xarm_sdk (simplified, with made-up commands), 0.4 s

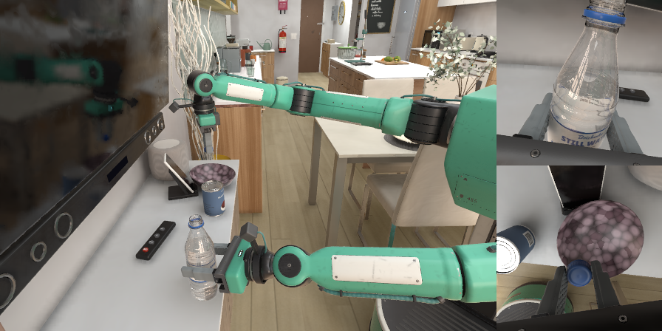R 553 -705 854, -1 -1 -100, -34 -94 1, 29. L 794 -349 777, 58 -80 -17, -81 -59 0, 57. Camera 968 92 1214, -53 -73 -44, -80 60 -3
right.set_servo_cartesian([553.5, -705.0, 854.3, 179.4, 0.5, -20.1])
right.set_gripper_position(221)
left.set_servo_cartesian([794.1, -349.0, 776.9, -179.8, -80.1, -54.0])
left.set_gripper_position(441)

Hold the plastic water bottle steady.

right.set_servo_cartesian([532.2, -737.9, 804.5, 179.6, 0.6, -26.3])
right.set_gripper_position(139)
left.set_servo_cartesian([794.4, -349.3, 776.5, -179.3, -80.1, -54.5])
left.set_gripper_position(394)
